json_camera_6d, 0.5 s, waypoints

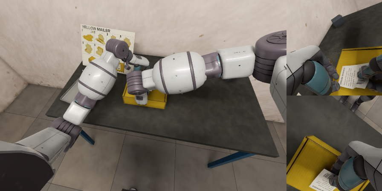R 11 -33 784, 14 -41 90, -11 90 42, 0, tips 21 48 153, 30 64 154, 6 64 154. L -11 -118 810, -1 59 81, -87 40 -29, 5, tips 21 -45 153, 30 -71 155, 6 -70 154. Base. Head 11 54. Camera 1517, 0 -58 -81
{"right": {"position": [0.011, -0.033, 0.784], "rotation": [0.984, 0.161, -0.075, -0.115, 0.899, 0.424], "gripper": 0.000, "thumb": [0.021, 0.048, 0.153], "index": [0.030, 0.064, 0.154], "middle": [0.006, 0.064, 0.154]}, "left": {"position": [-0.011, -0.118, 0.810], "rotation": [0.497, 0.705, -0.507, -0.868, 0.399, -0.295], "gripper": 0.005, "thumb": [0.021, -0.045, 0.153], "index": [0.030, -0.071, 0.155], "middle": [0.006, -0.070, 0.154]}, "base": [0.000, 0.000, 0.000], "head": [0.200, 0.950]}

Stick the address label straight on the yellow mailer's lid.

{"right": {"position": [0.011, -0.033, 0.784], "rotation": [0.984, 0.161, -0.074, -0.115, 0.898, 0.424], "gripper": 0.000, "thumb": [0.021, 0.056, 0.150], "index": [0.029, 0.059, 0.152], "middle": [0.006, 0.061, 0.153]}, "left": {"position": [0.028, -0.082, 0.834], "rotation": [0.497, 0.703, -0.508, -0.867, 0.393, -0.305], "gripper": 0.005, "thumb": [0.022, -0.046, 0.154], "index": [0.030, -0.071, 0.155], "middle": [0.006, -0.071, 0.154]}, "base": [0.000, 0.000, 0.000], "head": [0.199, 0.951]}
